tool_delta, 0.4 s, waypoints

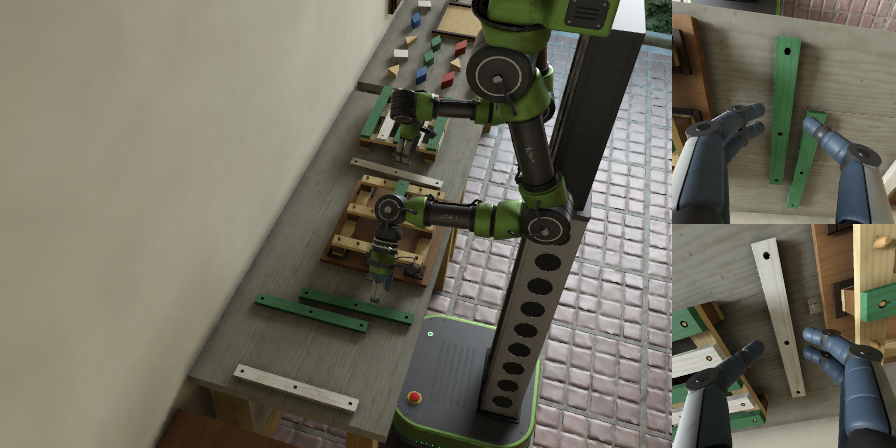R 222 1291 1615, 0 100 0, -50 0 -87, 42, tips 0 -30 145, 12 29 146, -12 29 146. L 112 1301 1082, 0 100 0, -30 0 -95, 41, tips 0 30 145, 12 -29 146, -12 -29 147. Base. Camera 2231, 0 70 71, 100 0 0

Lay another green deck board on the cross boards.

R505496506500501487501t500500500i500500500m500500500 L500499555500500500499t500499500i500500500m500500500 B500500500
